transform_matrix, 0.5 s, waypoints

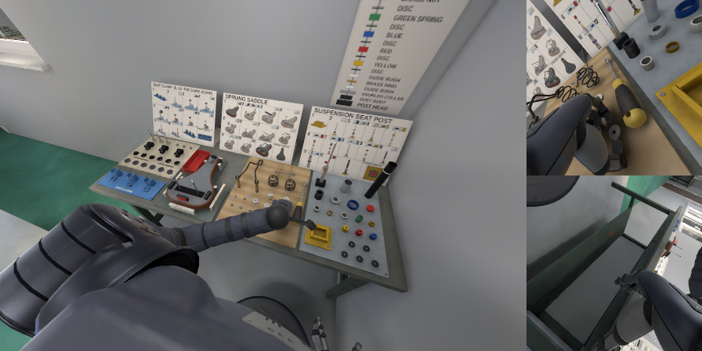R 229 -164 702, 95 -2 -30, -5 98 -22, 96, tips 15 -12 123, 21 106 124, 4 106 125, -13 107 122, -28 104 102. L 454 147 788, 0 0 -100, -97 -24 0, 18, tips 17 -24 106, 17 -70 108, 6 -43 74, -10 -40 66, -22 -39 60. Head 32 49. Camera 117 41 1448, 56 35 -75, 52 -85 0
right matrix: -0.295 -0.047 0.954 0.229 -0.221 0.975 -0.020 -0.164 -0.930 -0.217 -0.298 0.702; gripper: 0.096; thumb: 0.015 -0.012 0.123; index: 0.021 0.106 0.124; middle: 0.004 0.106 0.125; ring: -0.013 0.107 0.122; little: -0.028 0.104 0.102
left matrix: 0.242 -0.970 0.002 0.454 -0.970 -0.242 0.001 0.147 0.000 -0.002 -1.000 0.788; gripper: 0.018; thumb: 0.017 -0.024 0.106; index: 0.017 -0.070 0.108; middle: 0.006 -0.043 0.074; ring: -0.010 -0.040 0.066; little: -0.022 -0.039 0.060
head: 0.551 0.849

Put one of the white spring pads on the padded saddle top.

left matrix: 0.242 -0.970 0.002 0.454 -0.970 -0.242 0.000 0.147 0.000 -0.002 -1.000 0.788; gripper: 0.009; thumb: 0.018 -0.029 0.106; index: 0.018 -0.061 0.108; little: -0.021 -0.039 0.060
